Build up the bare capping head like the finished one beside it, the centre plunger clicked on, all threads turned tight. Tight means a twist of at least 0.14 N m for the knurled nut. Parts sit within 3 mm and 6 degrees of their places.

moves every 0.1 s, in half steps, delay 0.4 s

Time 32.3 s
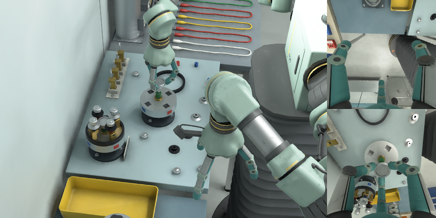C544 R500775568500600500561500421032t500477645i522513646m479513646e528718633 L535731443500600500459500591142t500582647i571459647m429459647e584702403

R499516504
R499520504
R501516503
R501512503
R504510501i464481474m535478473
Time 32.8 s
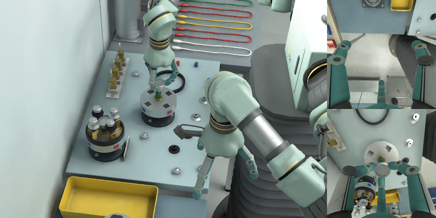C544 R500776568500600500561500421032t500477645i522513646m479513646e528719633 L535731443500600500459500591142t500582647i571459647m429459647e584702403

hold
R503504503
R501500503
hold
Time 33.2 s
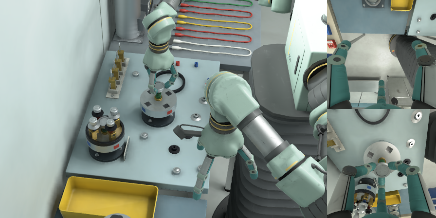C544 R500779568500600500561500421032t500477645i522513646m479513646e528721633 L535731443500600500459500591142t500582647i571459647m429459647e584702403

hold
hold
R503502503
R503508503
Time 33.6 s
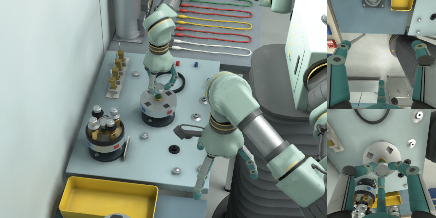C544 R500781568500600500561500421032t500477645i521513645m478512646e528722633 L535731443500600500459500591142t500582647i571459647m429459647e584702403

R503514503m537480473
R503518503
R504522501
R504528501
R503528503i466479475m536479474
